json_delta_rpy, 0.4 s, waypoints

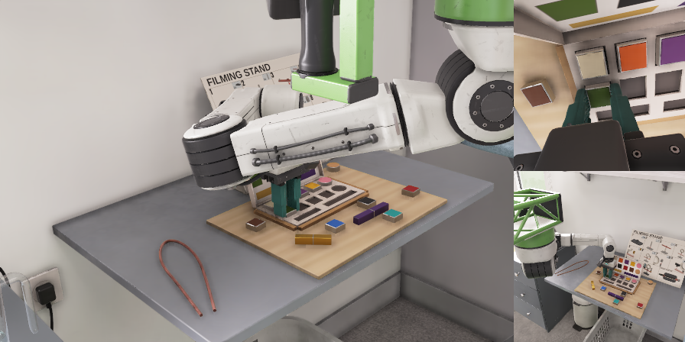R 785 -56 33, 0 0 -100, 4 -100 0, 28. Base. Camera -84 725 609, 72 -58 -39, -65 -76 -5

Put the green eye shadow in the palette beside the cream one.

{"arm": {"position": {"x": 0.2, "y": 0.1, "z": 2.4}, "rotation": {"roll": 0.1, "pitch": -0.1, "yaw": 0.0}, "grip": 0.46}, "base": {"forward": -0.1, "left": 0.0, "turn_left": 0.0}}
